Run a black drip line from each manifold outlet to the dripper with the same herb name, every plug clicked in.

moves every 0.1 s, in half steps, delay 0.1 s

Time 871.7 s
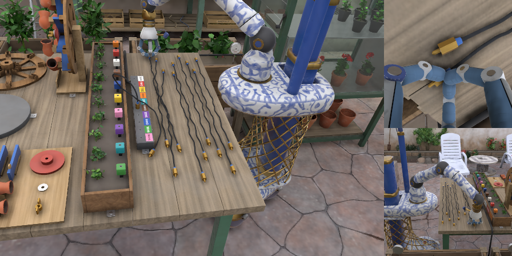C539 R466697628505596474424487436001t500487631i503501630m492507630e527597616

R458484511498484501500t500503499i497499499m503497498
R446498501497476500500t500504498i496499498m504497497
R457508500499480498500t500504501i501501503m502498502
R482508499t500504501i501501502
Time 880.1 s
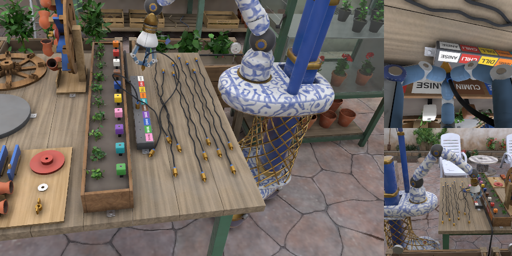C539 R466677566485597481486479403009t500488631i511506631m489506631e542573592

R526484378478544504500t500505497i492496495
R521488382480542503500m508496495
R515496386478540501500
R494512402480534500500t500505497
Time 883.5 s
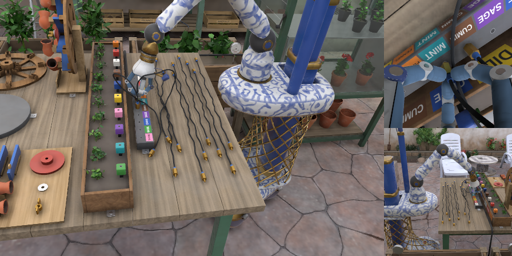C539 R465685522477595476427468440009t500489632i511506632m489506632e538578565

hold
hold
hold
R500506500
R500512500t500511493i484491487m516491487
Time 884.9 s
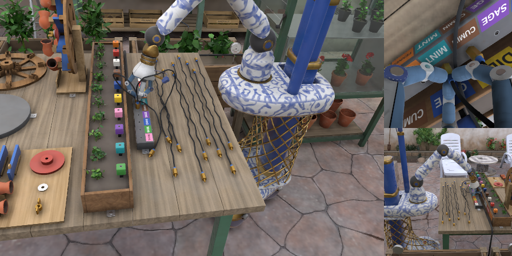C539 R465688522476594476427467440009t500490630i511508632m489508632e537579564

R500500500t500499500i499500500m501500500
R500494500i500501500m500501500
R500490500t500498500i501501500m499501500
R502486503t500497500i502502500m498502500
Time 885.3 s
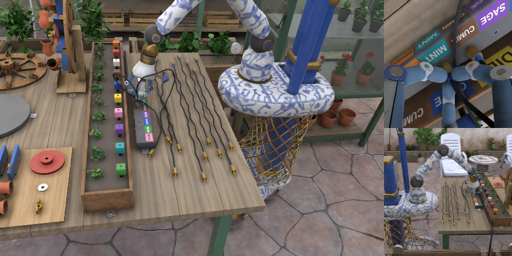C539 R464687522477595476427468440010t500489630i511508633m489508633e537579564

R508486507t500496500i503502500m497502500
R516482511t500492501i506502500m494502500
R520474517
R527466522t500495501
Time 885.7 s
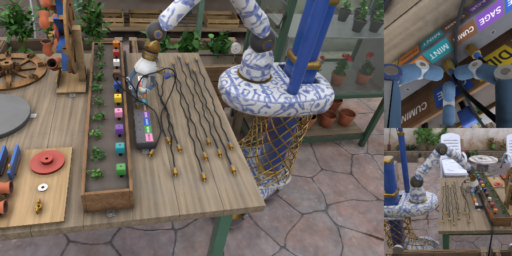C539 R467683524477594476427467440020t500483631i516510633m485510633e540576566

R530458527t500498501
R538452534506496498500i501500500m499500500
R539454546513490498500
R530472570522482496500
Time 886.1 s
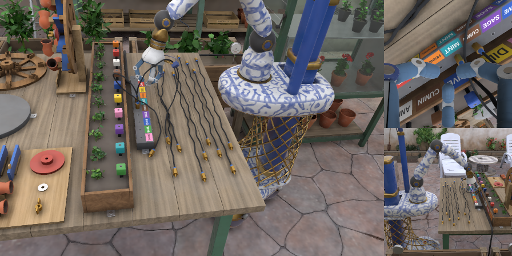C539 R474674531478595479428469437026t500479632i518511633m482510633e549570570

R516490595528474491500
R506506608533470488500
R499516616535468486500
R496520615535468486500
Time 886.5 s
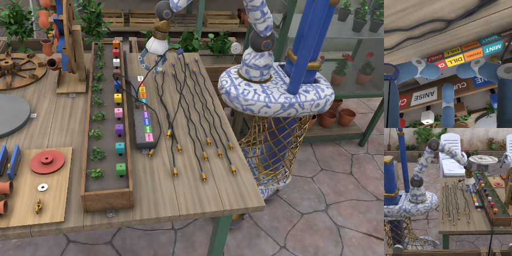C539 R477673552486599496441488420026t500479632i518511633m482510633e553567573

R495518616535470486500
R496518615535470486500
R496520615536468488500
R496522615536468488500
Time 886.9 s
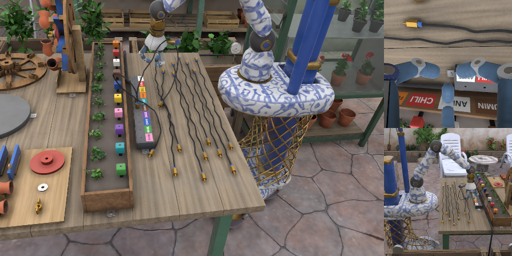C539 R476677578494598519462515409026t500479632i518511633m482510633e547569576

R496520615536468488500
R496520615536468488500
R497522612535468486500
R499534598532472486500
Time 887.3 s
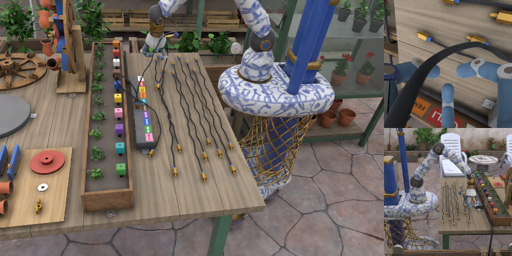C539 R475681604495591542487541410026t500479632i518511633m482510633e542573577

R498548581529476488500
R498552554523480490500
R499550528514486492500
R500532513
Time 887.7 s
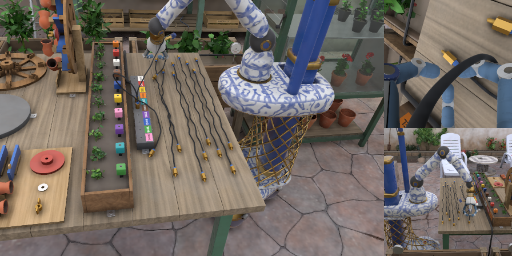C539 R474691620495581558506558419026t500479632i518510633m482510633e534579576

R501510504502498499500
hold
hold
hold
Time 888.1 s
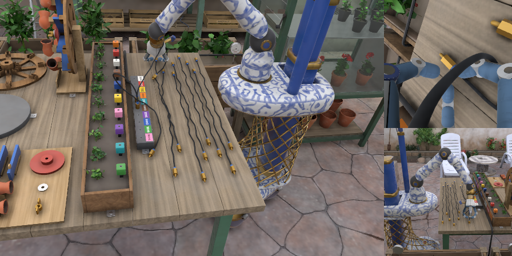C539 R474693621495580560508560420026t500479632i518510633m482510633e531582574

R500502513480500500500
R500504523462502499500i500500499
R501504532452504499500
R503506530450502500500
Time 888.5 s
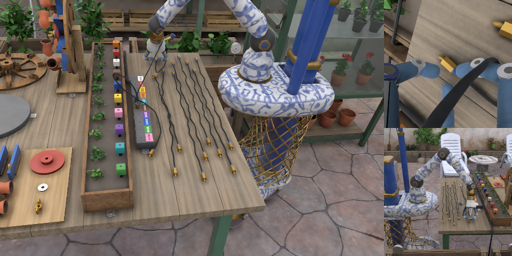C539 R474694623497589546507546411026t500479632i518510632m482510633e532581582

R502514523463500500500
R500520513478500501500i500501501
R501516504
hold
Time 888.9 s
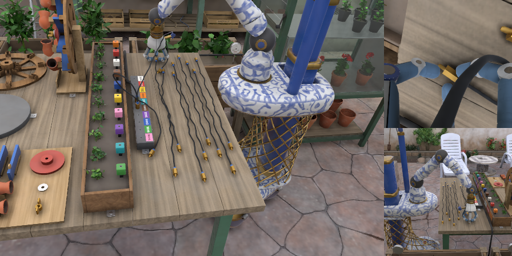C539 R475698626499596527505527404026t500479632i518511632m482510633e533581597

hold
hold
Rt500505500i496497500m504497500
hold
Rt500504500i496497500m505498500
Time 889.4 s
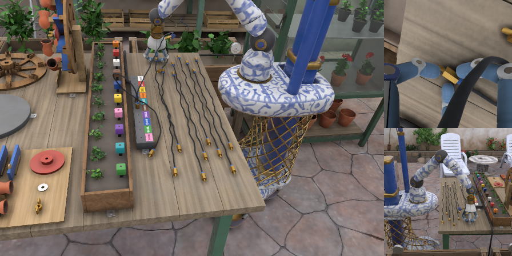C539 R475698626498596526505526404024t500481632i517510633m483510633e533582597

Rt500504500i495497500m505498500
Ri499500500m501500500
Rt500504500
Rt500504500
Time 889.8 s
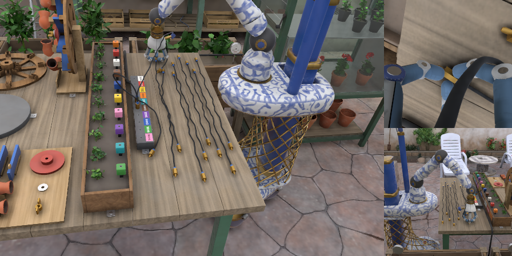C539 R475698626498596526505526404015t500486633i515507634m486507634e533582598

Rt500500499i497499498m503499498
Rt500502498i493497496m507497496
Rt500502498
hold
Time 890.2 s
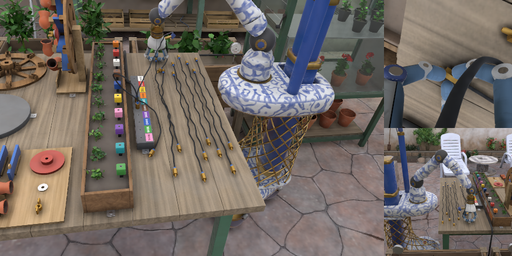C539 R475698626498597526505526404012t500488632i514506632m486507632e533582598

Rt500503498i493498497m507498497
Rt500502499i495499498m505499498
Rm505499498
Ri495499498m505500498
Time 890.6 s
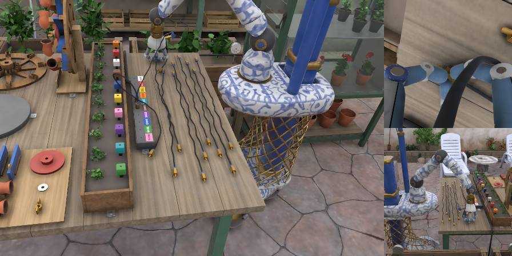C539 R475698626498597526506526404008t500491631i513505632m488504631e533582598

hold
Ri494499498
hold
R500500500500500500500t500501500
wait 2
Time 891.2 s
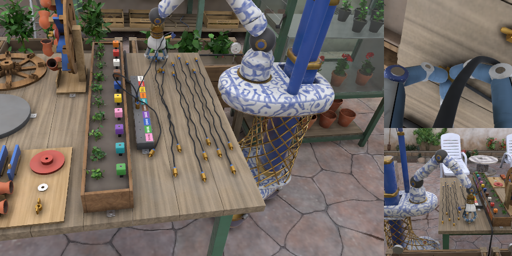C539 R475698626498596527505527404007t500491631i512504632m488504631e533581597

Rm506500499
Ri495500498m506500498
hold
Rt500501500
R500500500500500500500
Rm506500498
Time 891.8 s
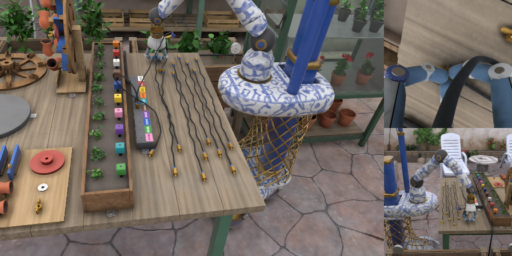C539 R475698626498596527505527404006t500492631i512503632m488504631e533581597

Ri494500498
hold
hold
Rt500501500
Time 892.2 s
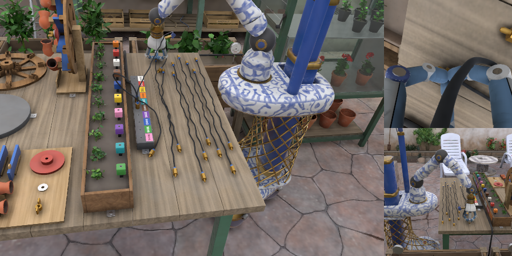C539 R475697626498596528505528404001t500492631i508503630m492503630e533581597

Rt500498500i500502500m500501500
Rt500492502i505505502m494504502
Rt500488502i509507502m490507502
Rt500490501i510506502m490507503
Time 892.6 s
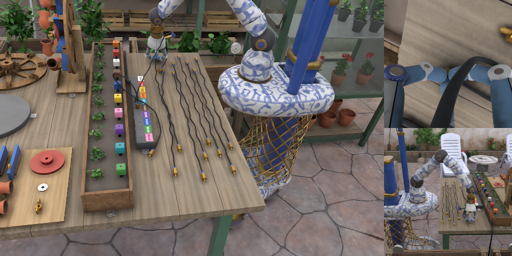C539 R475697626498596528505528404008t500487632i510506631m490505630e533581597

Rt500494500i506504501m491507503
Rm493506504
Rm495505503
Rm499500501
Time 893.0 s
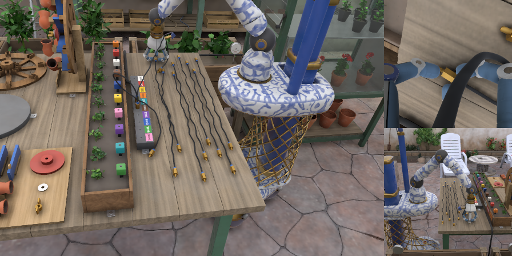C539 R475698626498596527505527404027t500479632i518510633m480512633e533581597

R501502502m502498499
R501506502496498501500
hold
R500502500
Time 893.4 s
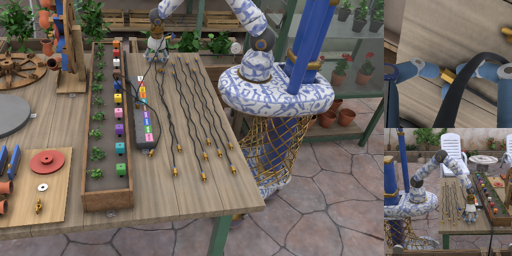C539 R475698626498596526506526404027t500479632i518511633m481511633e533582597

hold
hold
Rt500502500i498499500m502499500
Rt500505500i496497500m504497500
Ri496497500m504497500
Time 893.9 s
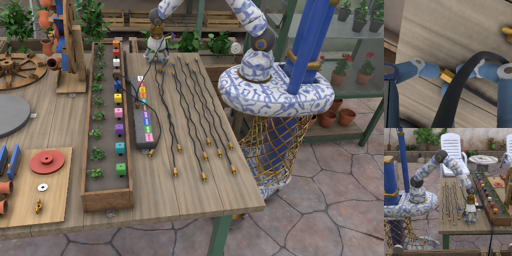C539 R475699626498596526506526404026t500479632i518510633m482511633e533582597

Rt500504500i496497500m504497500
Rt500504500i496498500m505498500
Rt500504500i495498500m502499500
Rt500499500i499500499
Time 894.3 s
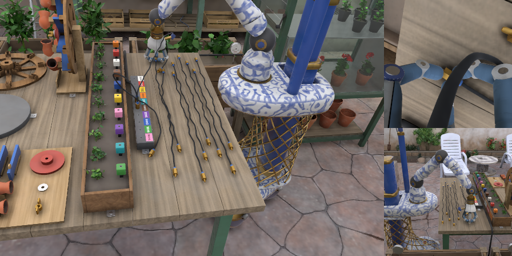C539 R475699626498596526506526404015t500485632i513507633m486508633e533582597

Rt500502498i495497496m506497496
Rt500505496i491495493m510495493
Rt500508496i488494492m513494492
Rt500506497m512494492
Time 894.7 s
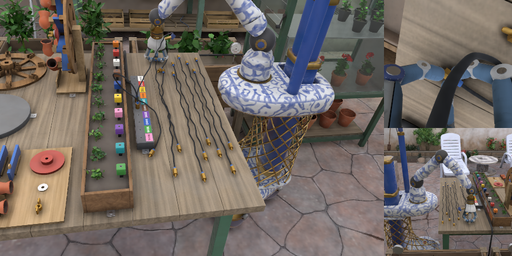C539 R475699626498596526506526404013t500487631i513506633m487507633e533582597

hold
Rt500504498
Ri488495492
hold
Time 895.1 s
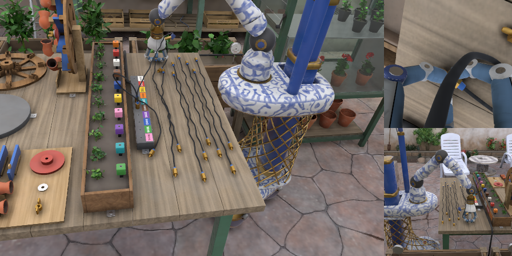C539 R475699626498596526506526404009t500490629i513505633m487505633e533582597

hold
hold
hold
R499492516
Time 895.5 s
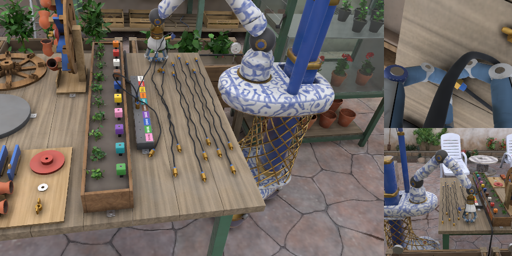C539 R475699626498596526506526404008t500491629i513504633m487505633e533582597

R500486533
R498486547497496500500
R496490551497492500500i487496492m513496492
R497506542494490499500t500502500
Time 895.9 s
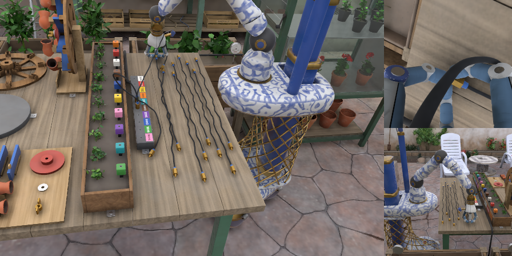C539 R474696631498596527507527404007t500492628i513503633m487504633e534582600

R499518528494492499500
R498514514496496501500
hold
hold
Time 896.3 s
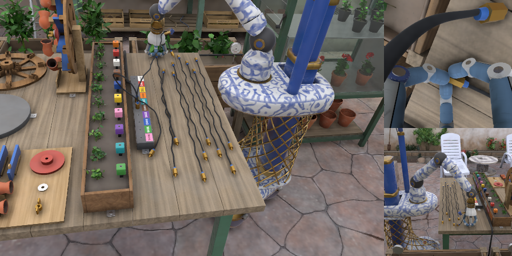C539 R473699638498597524512524404006t500493628i513502633m487504633e533584606

hold
hold
hold
Ri489497493m512496493
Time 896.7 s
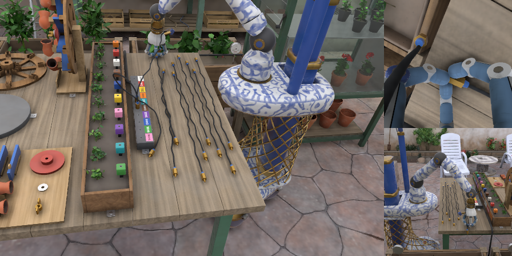C539 R473699638497597523512523403006t500493628i513502633m487504633e534584606

Ri494499497m505498497
Rt500499500i500501500m499500500
Ri501501500m499501500
Rt500498500i502501500m498501500
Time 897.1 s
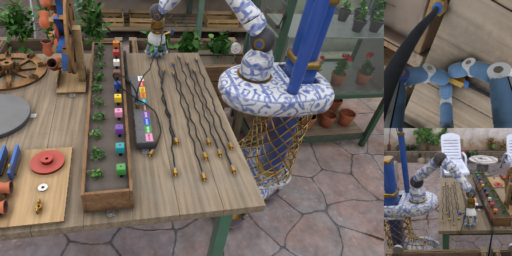C539 R473699638497597523512523403007t500493628i513502633m487504633e534584606

Rt500497500i502501500m498502500
R500498500t500496500i504502500m497502500
Rt500491502i505506499m495504499
Rt500491503i504506499m497504499
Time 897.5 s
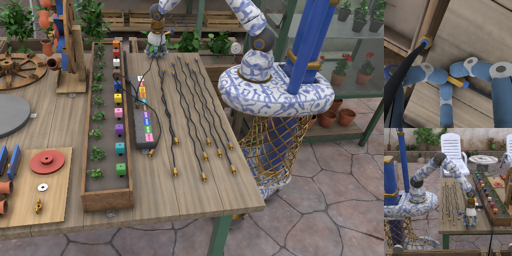C539 R473699638497597523512523404013t500490628i515503633m484506633e534584606

Rt500493503i502505500
Rt500496502i500503500m500502500
hold
hold
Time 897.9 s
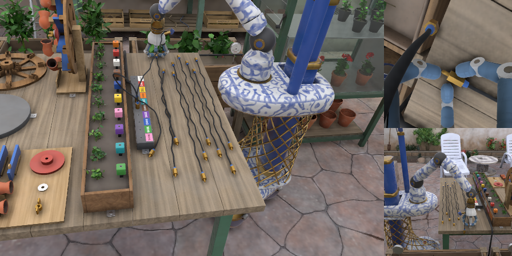C539 R473699638497597523512523404025t500480632i518510633m482510632e534584606

hold
R500498500
R501488494508498501500
R501478484518498501500
R502480473530500503500
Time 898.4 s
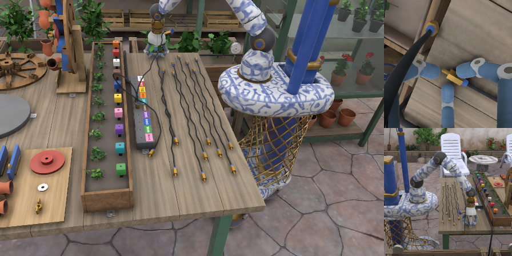C539 R473697637496596528512528405025t500480632i518510633m482510632e534583604

R503490468541500504500
R502492466542500503500t500499500
R501494472535500504500
R501496484522500503500
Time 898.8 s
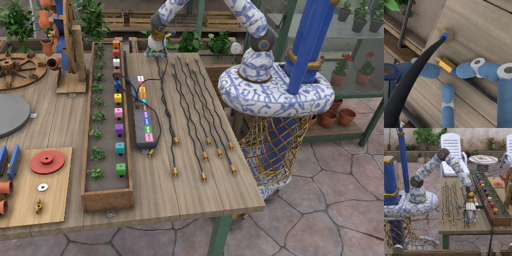C539 R474694631493585552511553416026t500479632i518510633m482510632e532581585

hold
hold
R500500500502500499500
hold
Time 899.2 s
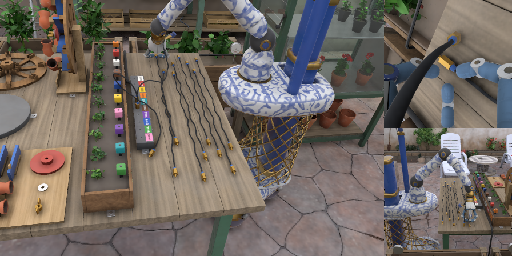C539 R474694630492581558510559420026t500479632i518510633m482510632e531582578

hold
hold
R501508512500494500500
R500516520500488500500
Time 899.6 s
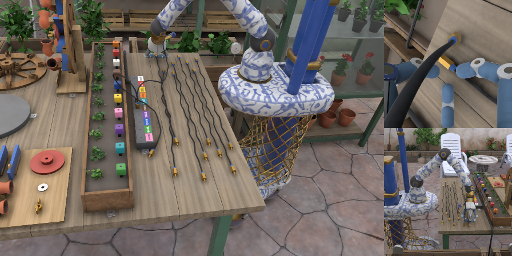C539 R474694630492581558511559420026t500479632i518510633m482510632e530582578

R500522520500488500500
R500524513500492500500
R500514507
R501504502
